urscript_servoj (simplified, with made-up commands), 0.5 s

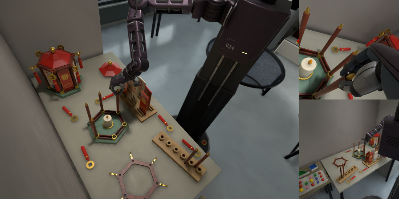R joints 78 70 -123 108 26 -64 129, 421 -392 222, 7 3 -100, 55 -84 1, 7, tips 13 28 104, 20 46 105, 5 48 105, -9 36 47, -18 35 43. Torso joints 883. Base. Camera 853 -21 910, -57 -25 -78, -54 83 12
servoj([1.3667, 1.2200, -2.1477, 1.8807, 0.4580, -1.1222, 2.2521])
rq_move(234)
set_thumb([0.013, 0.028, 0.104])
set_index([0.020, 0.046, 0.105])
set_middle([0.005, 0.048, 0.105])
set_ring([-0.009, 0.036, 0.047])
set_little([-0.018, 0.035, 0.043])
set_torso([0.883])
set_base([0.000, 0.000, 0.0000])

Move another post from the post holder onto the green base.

servoj([1.3383, 1.2102, -2.1481, 1.8513, 0.4412, -1.0859, 2.2658])
rq_move(255)
set_thumb([0.014, 0.039, 0.101])
set_index([0.019, 0.039, 0.103])
set_middle([0.005, 0.043, 0.102])
set_base([0.000, 0.000, -0.0002])
